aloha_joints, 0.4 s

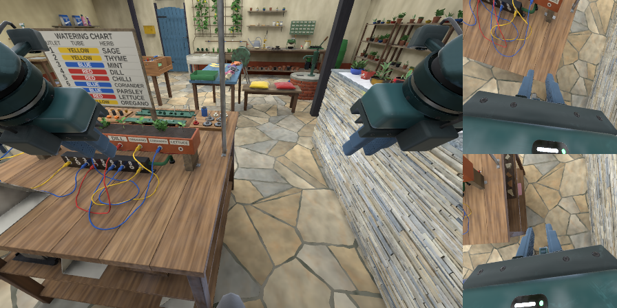R joints 129 62 -89 132 99 -94 71, 371 -217 411, 50 -1 -87, 0 -100 1, 24. L joints 133 63 -94 133 -81 92 -110, 370 223 408, 51 1 -86, 0 -100 -1, 25. Torso joints 484. Base. Head 0 35. Camera 117 0 579, 82 0 -58, 0 -100 0
[2.320, 1.104, -1.634, 2.327, -1.415, 1.605, -1.922, 0.23, 2.257, 1.077, -1.556, 2.307, 1.733, -1.641, 1.233, 0.22, 0.484, 0.000, 0.000, 0.000, -0.002, 0.618]

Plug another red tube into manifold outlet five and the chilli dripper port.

[2.321, 1.101, -1.633, 2.326, -1.415, 1.605, -1.920, 0.23, 2.257, 1.079, -1.556, 2.308, 1.733, -1.640, 1.231, 0.22, 0.484, 0.015, -0.020, 0.036, -0.003, 0.617]
